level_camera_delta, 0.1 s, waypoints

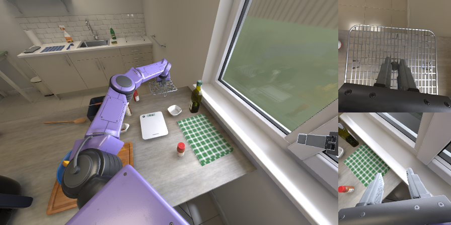R 398 274 154, 18 76 62, 96 0 -28, 50. L -54 479 773, -10 87 49, 98 0 20, 18. Base. Head 38 46. Camera 644, 0 72 69, 100 0 0

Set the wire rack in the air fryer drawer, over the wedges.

R500500500500499500500 L498461487500500501483 B500500501 E495500
